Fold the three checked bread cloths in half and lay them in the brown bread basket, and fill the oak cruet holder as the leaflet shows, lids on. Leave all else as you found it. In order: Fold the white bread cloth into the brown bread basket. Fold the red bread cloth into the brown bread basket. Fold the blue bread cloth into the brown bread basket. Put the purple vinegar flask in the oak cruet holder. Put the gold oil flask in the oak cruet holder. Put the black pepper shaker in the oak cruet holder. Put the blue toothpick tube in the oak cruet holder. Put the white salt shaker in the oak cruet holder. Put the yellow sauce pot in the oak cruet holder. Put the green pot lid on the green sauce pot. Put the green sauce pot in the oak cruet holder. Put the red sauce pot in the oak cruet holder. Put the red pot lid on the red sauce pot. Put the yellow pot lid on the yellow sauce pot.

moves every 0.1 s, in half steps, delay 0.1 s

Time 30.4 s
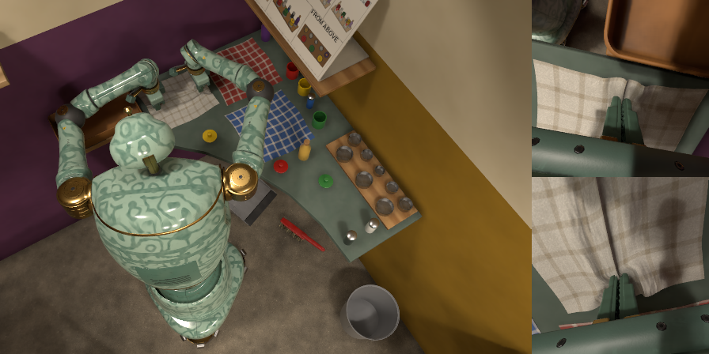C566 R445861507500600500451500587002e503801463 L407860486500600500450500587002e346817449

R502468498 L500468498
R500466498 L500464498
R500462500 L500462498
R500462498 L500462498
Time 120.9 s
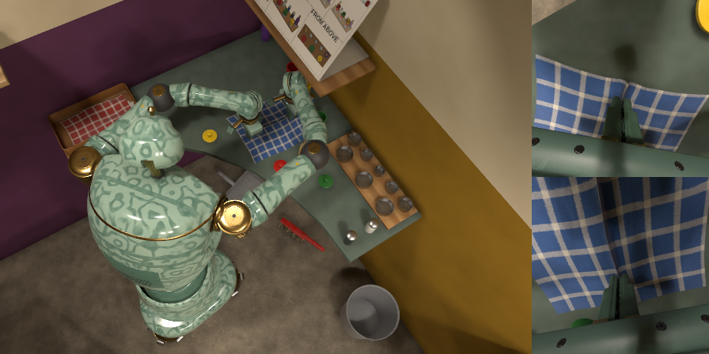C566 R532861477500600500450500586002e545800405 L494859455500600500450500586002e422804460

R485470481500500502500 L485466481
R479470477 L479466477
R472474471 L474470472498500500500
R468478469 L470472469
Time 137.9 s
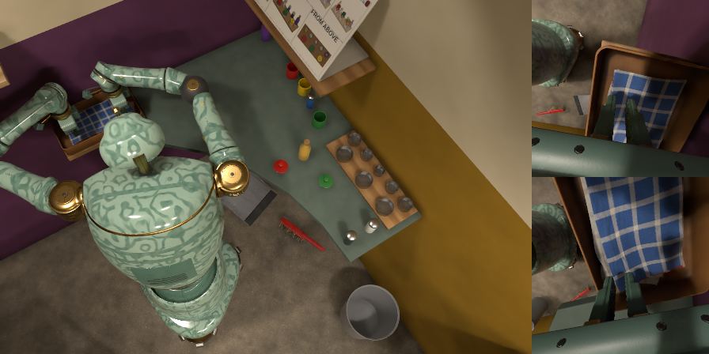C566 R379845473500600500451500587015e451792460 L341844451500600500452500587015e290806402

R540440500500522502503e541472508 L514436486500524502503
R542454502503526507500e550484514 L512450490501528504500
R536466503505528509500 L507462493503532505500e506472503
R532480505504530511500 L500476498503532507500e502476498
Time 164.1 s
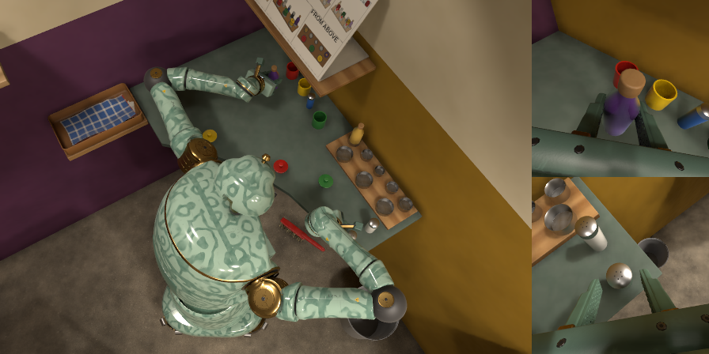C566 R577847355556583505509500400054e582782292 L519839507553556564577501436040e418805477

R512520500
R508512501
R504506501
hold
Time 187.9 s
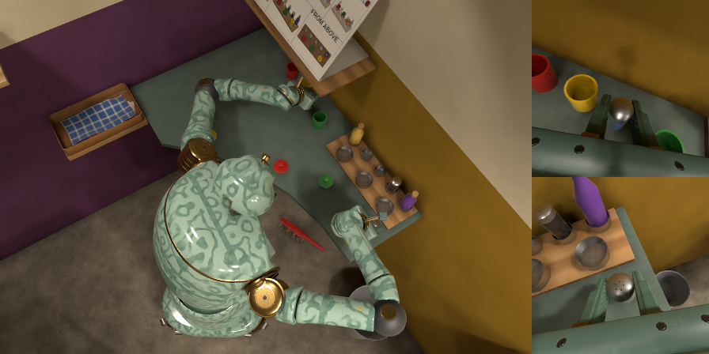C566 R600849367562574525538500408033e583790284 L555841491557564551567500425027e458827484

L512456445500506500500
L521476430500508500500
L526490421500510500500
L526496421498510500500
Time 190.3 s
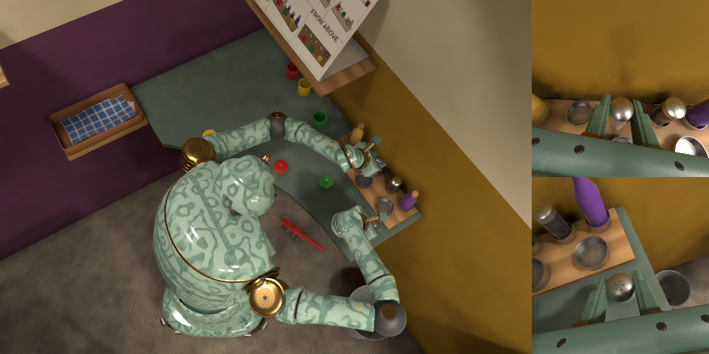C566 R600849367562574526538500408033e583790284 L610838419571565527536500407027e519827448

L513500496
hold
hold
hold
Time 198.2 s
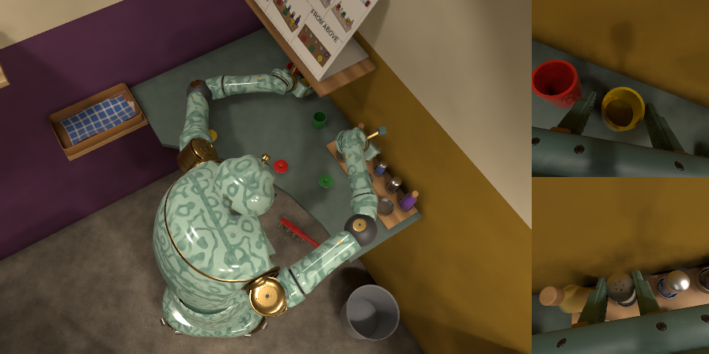C566 R603839436556574536554500416033e572793343 L550853509554571546565500424066e450830483

L500498498
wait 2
R496500499
R494502499
R494504499
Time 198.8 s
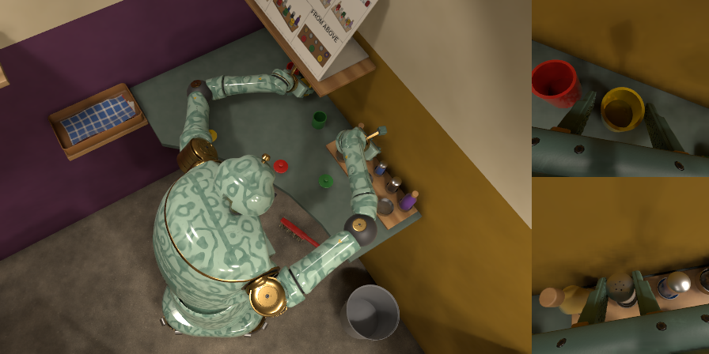C566 R603839436557574536554500416033e572793343 L550853509554571546565500424066e450830483

R496506497
R498506498
R500504500
R500504500
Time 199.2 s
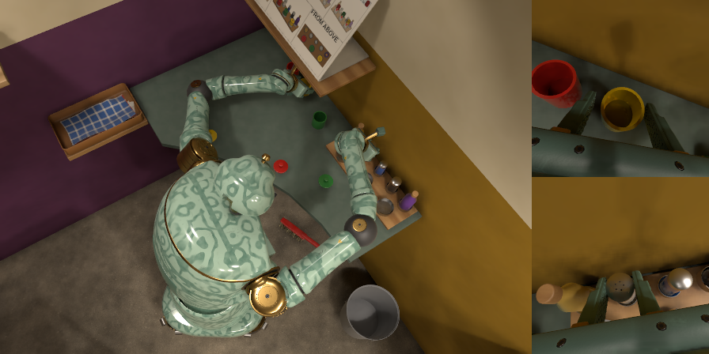C566 R603841436557574536554500416033e573794343 L550853509554571546565500424066e450830483

R498506500
R498506498
R498504498
R498504498
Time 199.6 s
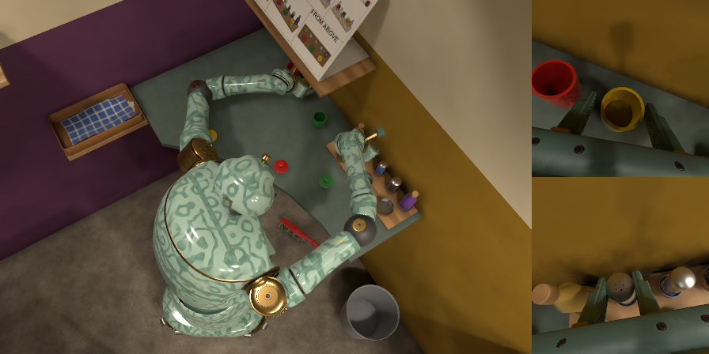C566 R603842436557574536554500416033e573795344 L550853509554571546565500424066e450830483

R498506500
R500506500
R500506498
R498504498
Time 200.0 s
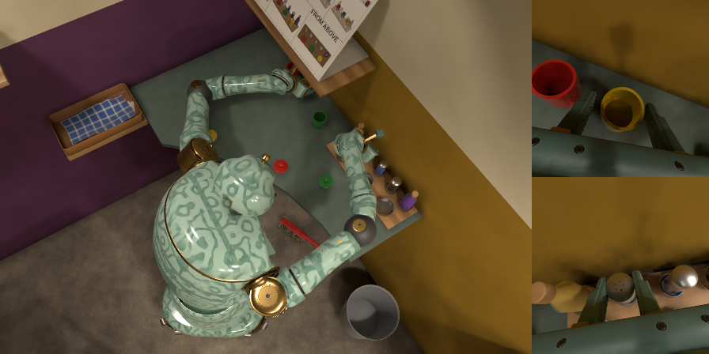C566 R603844436556574536554500416033e573796344 L550853509554571546565500424066e450830483

R498504498
R498506500
R500506500
R500504500
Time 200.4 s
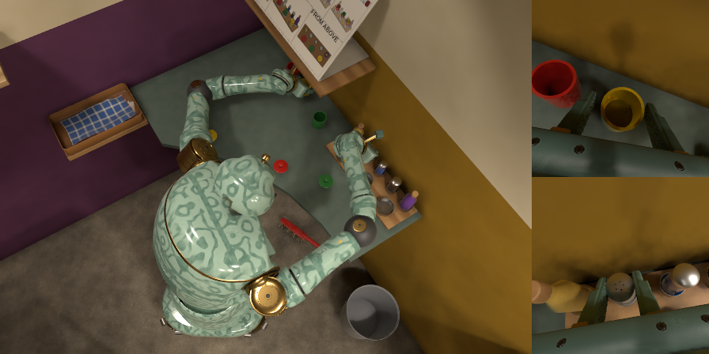C566 R602845436556574536554500416033e573796344 L550853509554571546565500424066e450830483

R498504498
R498504498
R498498500
hold
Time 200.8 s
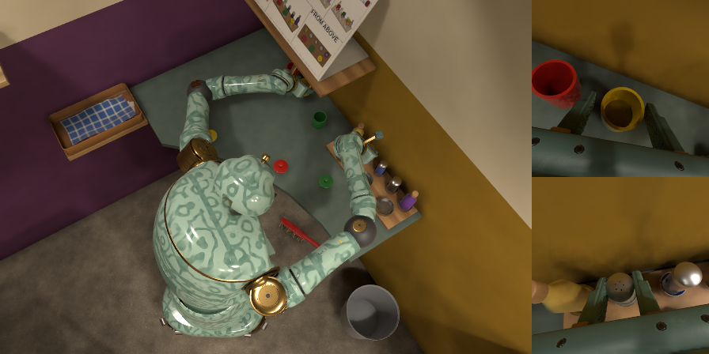C566 R602846436557574536554500416033e573797344 L550853509554571546565500424066e450830483

hold
hold
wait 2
R500498498500500500513 L498498500500500500494
hold
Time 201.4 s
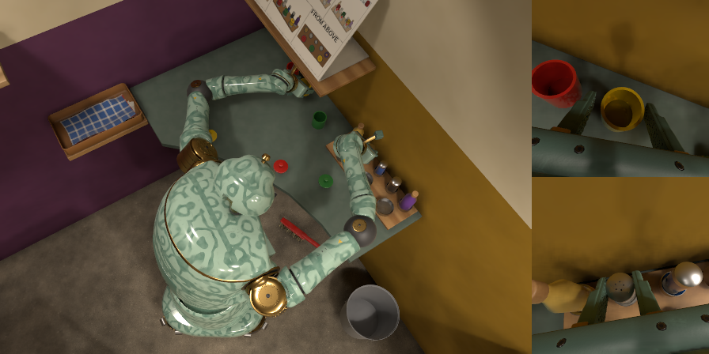C566 R602846436557574536554500416033e573797344 L550853509554571546565500424066e450830483

L500498498500500500494
hold
L500500500500500500494
L498498500
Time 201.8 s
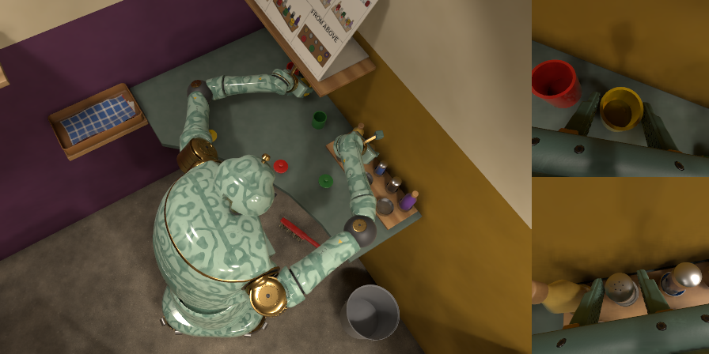C566 R603846436556574536554500416046e573797344 L550853508554571546565500424052e450830483

L498498500500500500494
hold
L498498500500500500494
hold
R498498500
R494490497
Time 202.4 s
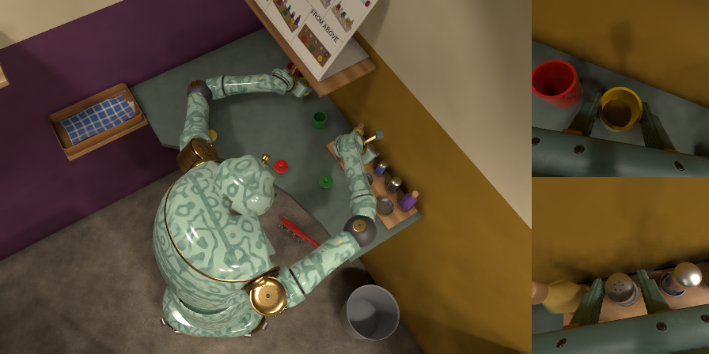C566 R603846436556574536554500416046e573797344 L550853509554571545565500424051e450830483

R489480492
R483470489
R476462484 L500498498
R463460476495498505500
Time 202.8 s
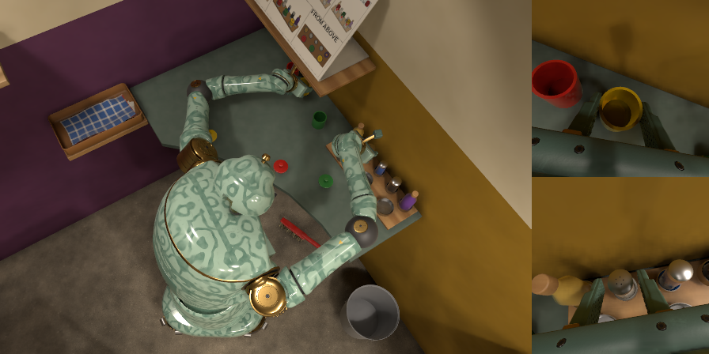C566 R600841435557574536554500416046e573794342 L550853509554571546565500424051e450830483

R448466468490494511497
R437480460487492516500
R432494455485492522500
R430502455482492524500
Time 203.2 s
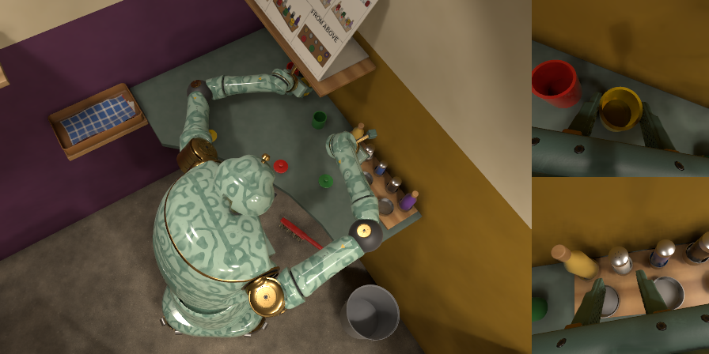C566 R589836427549581533557499418043e574787338 L550853509554571545565500424051e450830483

R428504455482490524500
R428506453482490524500
R428506453482490526496
R430512455480490523500
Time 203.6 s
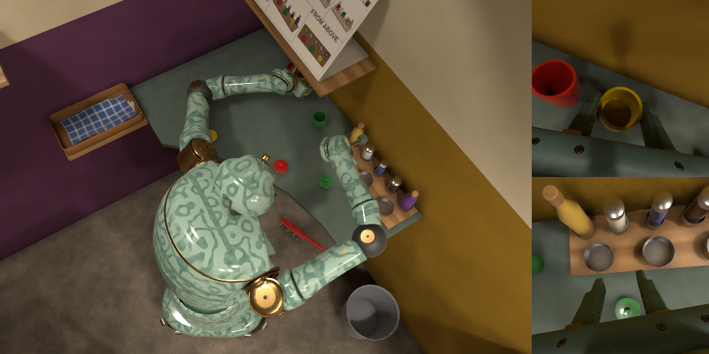C566 R574837418532591525563499422042e575784334 L550853508554571545565500424051e450830483

R434520457483490522500
R452532468487494516500
R474542482493498509497
R491540495
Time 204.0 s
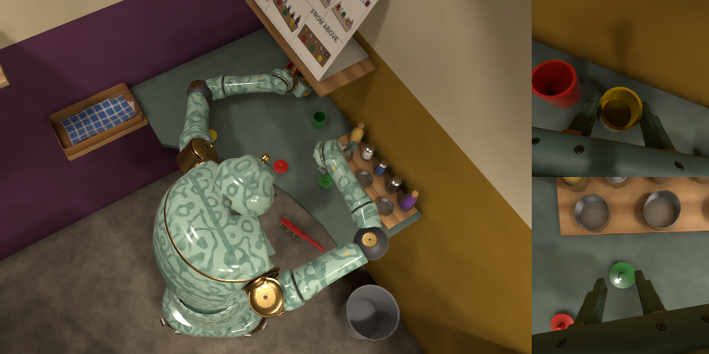C566 R563842410519597517567500426036e576785332 L550853508554571545565500424051e450830483

R496530499500498502500
R498516498
hold
hold
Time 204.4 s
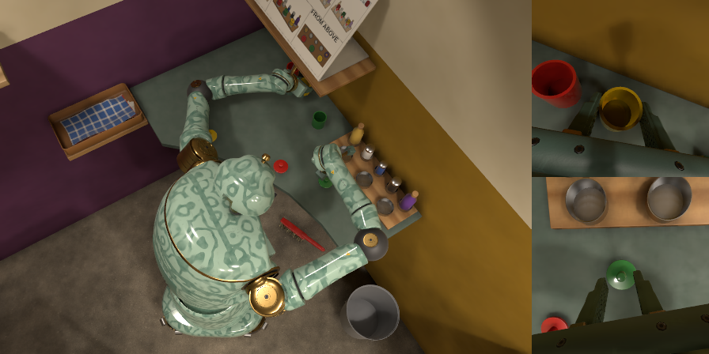C566 R562847410518597516568500427036e577789332 L550853509554571545565500424051e450830483

hold
R500504500
R500512500500500500495
R500522500
R498526500500502500497
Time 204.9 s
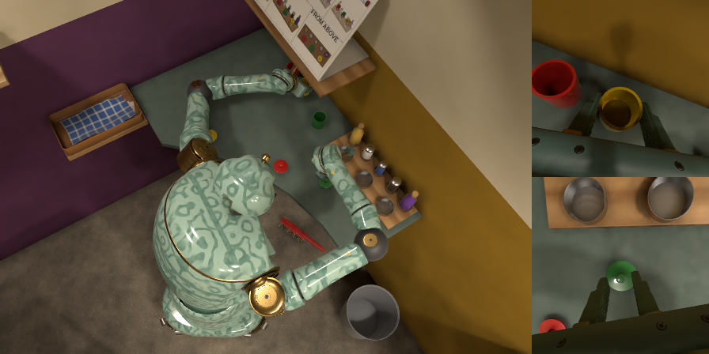C566 R563849410518597516568500426031e578790332 L550853509554571545565500424051e450830483

R498528500
R498528500
R498524500
R500516500
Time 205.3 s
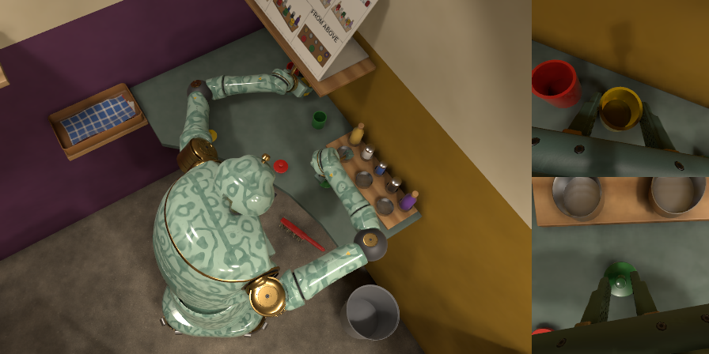C566 R562855410518597516567500426028e578793333 L550853509554571545565500424051e450830483

R500506500
R498502498500500500497
R498500498
hold
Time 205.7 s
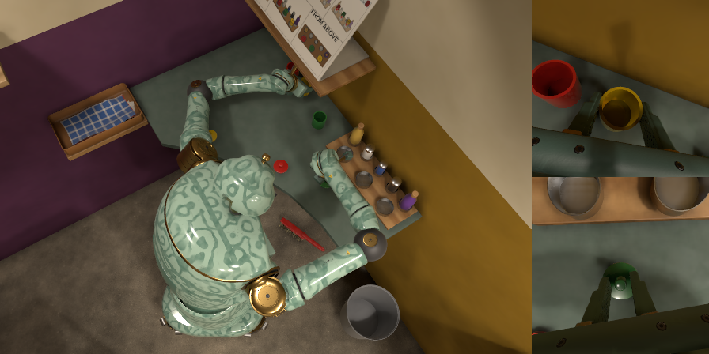C566 R562857410518597516567500426025e578795333 L550853509554571545565500424051e450830483

hold
hold
R500498500500500500475
hold
hold
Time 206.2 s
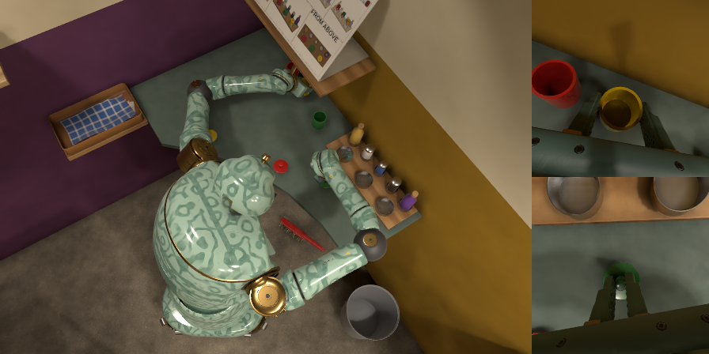C566 R562857410518597516567500426015e578795333 L550853509554571545565500424051e450830483

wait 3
R501492492 L497488495
R502482486 L493476493500502500500
R505472479500502500500 L488462486
R511466469 L487452480500504500500
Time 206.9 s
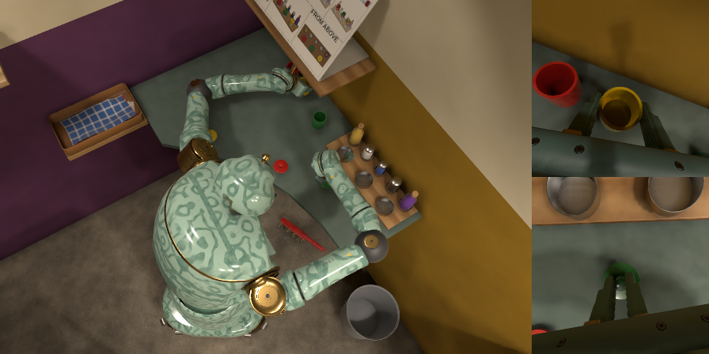C566 R563855409518597516567500426015e579794332 L550851508554571545564500423051e450829483

R515466452500504500500 L487448464500508500500
R518468436500506500500 L490452446500510500500
R519478426500508500500 L492464432500510500500
R520490422498508500500 L495478424500512500500
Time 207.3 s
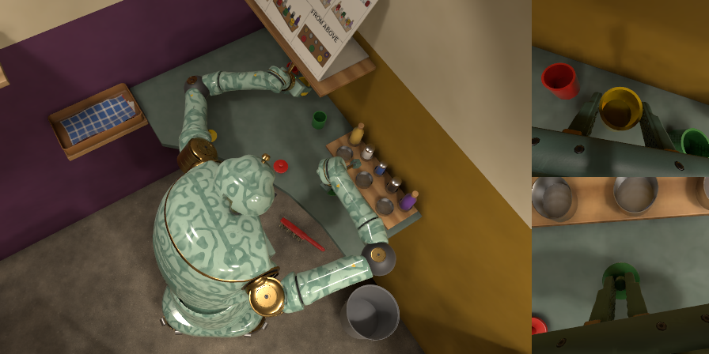C566 R567848398518597516564500424015e581789322 L547840499557571542560500420051e448825484

R520498420498508500500 L498488421500512500500
R520500420498508500500 L501490417500512500500
R520500420500508500500 L501488417500514500500
R518500422500508500500 L503490417500514500500
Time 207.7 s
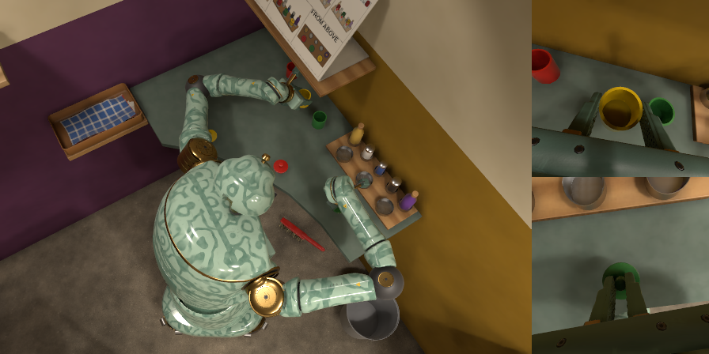C566 R571847381520597514560500420015e584789306 L546837482560571537552500415051e449824485

R515500429498508502500 L511494417498512500500
R513500439498508502500 L521496418498512500500
R512500451500506500500 L530498422500512500500
R508500461500504500500 L538500425500512500500
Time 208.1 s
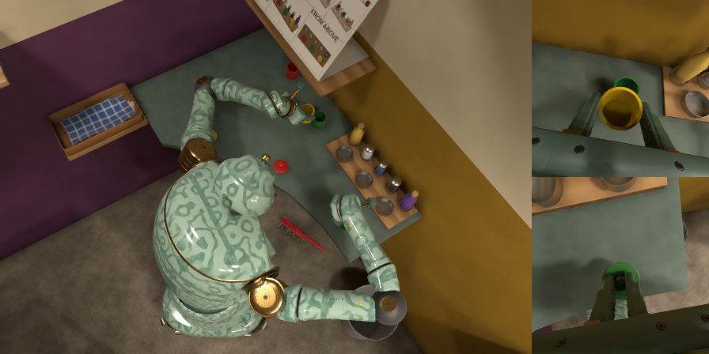C566 R575848367520597513555500417015e584790291 L549836465563571531544500410051e457826484

R505500466500504500500 L541502427500512500500
R503500470500504500500 L543502428500512500500
R503500470498504500500 L543502428500512500500
R505502470498504500500 L543502428498512500500
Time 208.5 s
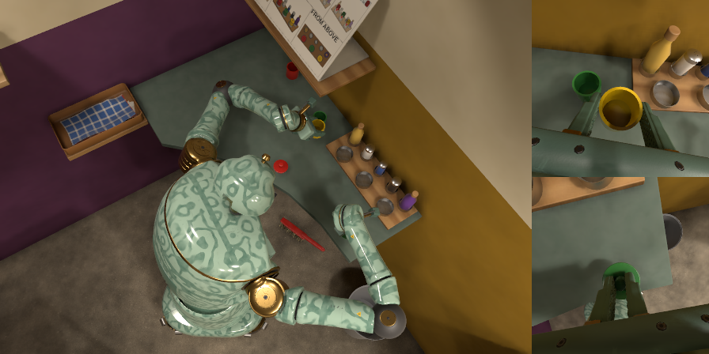C566 R576848360520597513553500415015e583791283 L558837449566571526536501407051e473828481

R505502470500504500500 L543502428498512500500
R505500470500504500500 L543500428500510500500e570510466
R505498470500504500500 L542502425500510498500
R504500472500504500500 L541502427500512498500
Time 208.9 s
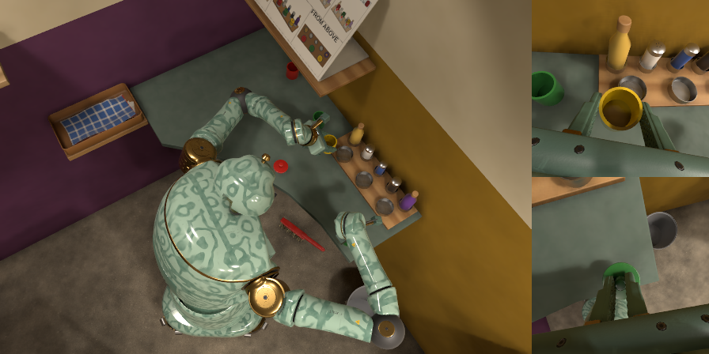C566 R577848354521597512550500414015e581791277 L567837434567571520529500404051e488830475

R502502472500504500500 L543502430500512500500
R504500474500504500500 L545502432500512500500
R503500480 L549504433500510500500
R500500488 L550506435500510498500e552512449
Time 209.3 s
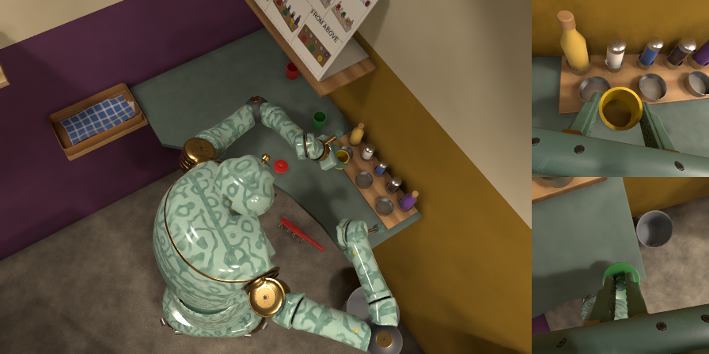C566 R578849348521597511548500412015e579793270 L577838419569571515521501402051e501830466

R499500492 L554506437498510498500e549514447
L555508442498510500500e544510448
L557506444500508500500e541504446
L557506444500508498500
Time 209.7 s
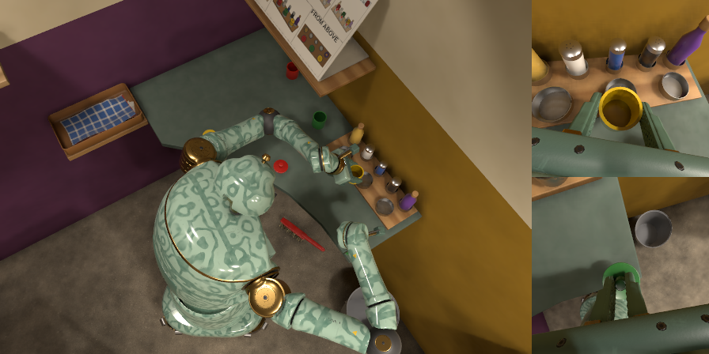C566 R578849347521597511548500412015e579793268 L589840406569571510514500401051e512832455

L557506444500508498500
L559506444500510498500
L559506444500510498500
L557508444498508500500
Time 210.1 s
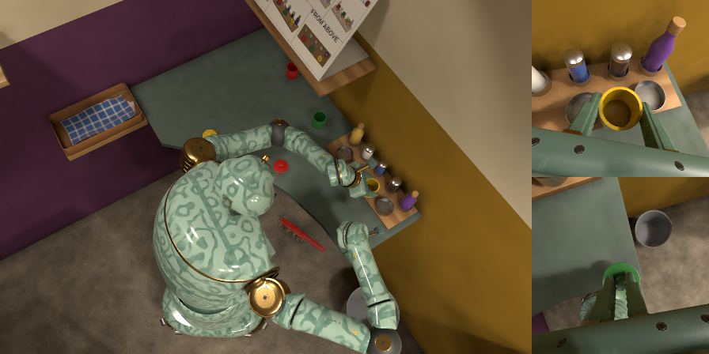C566 R578849347521597511548500412015e579793269 L601842394570571506508501400051e520832443

L548506451498506500500
L541504460500506498500
L531502472500506498500
L521500481
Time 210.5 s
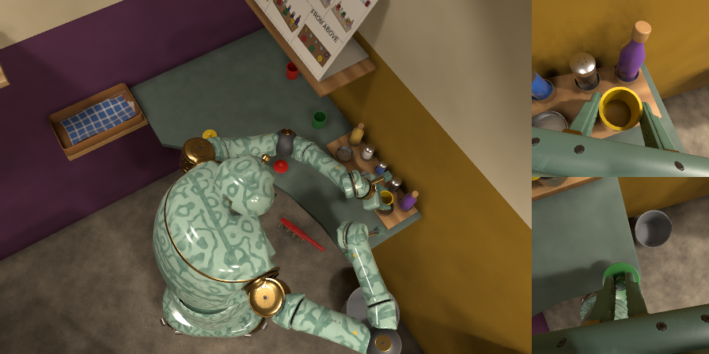C566 R578849347521597511548500412015e579793269 L611843384570571503504501400051e525829432

L509500491
L503498496
hold
hold
hold
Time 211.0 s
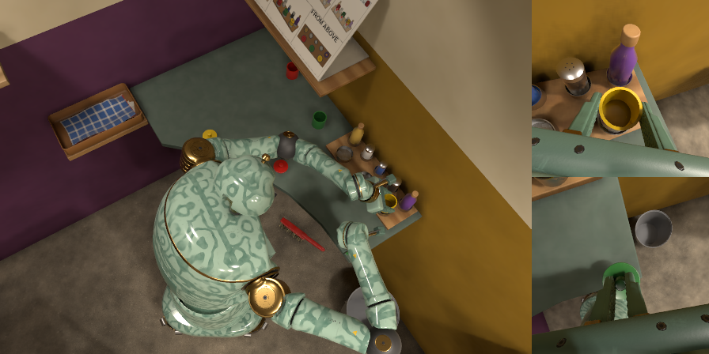C566 R578849347521597511548500412015e579793269 L614843382570571502503500400051e526828429

L500500500
L500502500
L500504500
L498506500
L498506500
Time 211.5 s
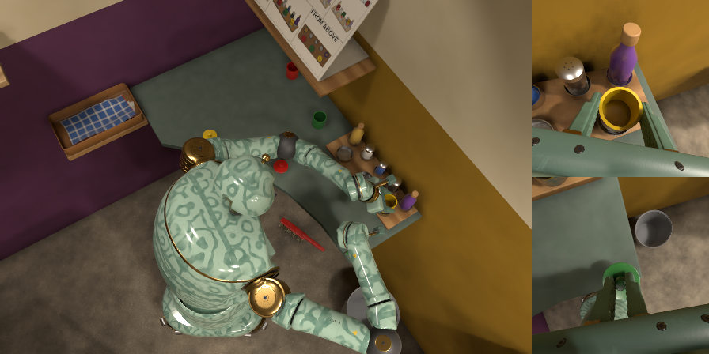C566 R578849347521597511548500412015e579793268 L614844382570571502503500400051e526828429

L498506500
L500506500
L498504500
L498504500
